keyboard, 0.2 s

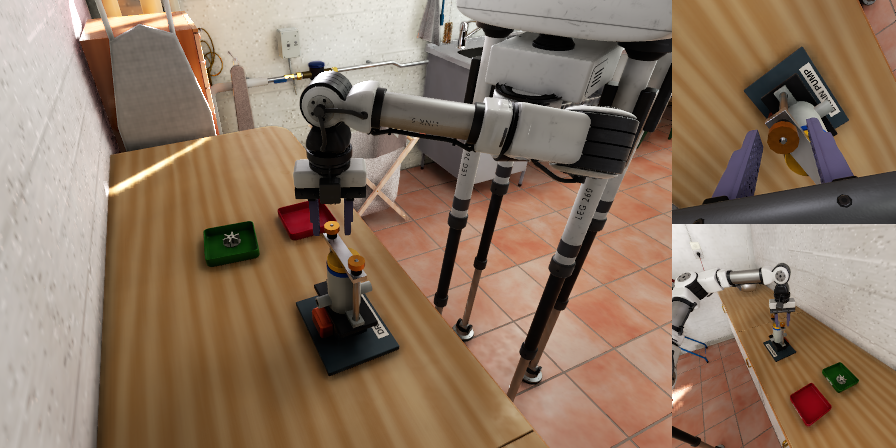R -16 427 567, 0 100 1, 100 0 0, 42. Base. Camera 1561, -1 60 80, 100 2 0

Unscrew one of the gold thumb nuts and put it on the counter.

> x40
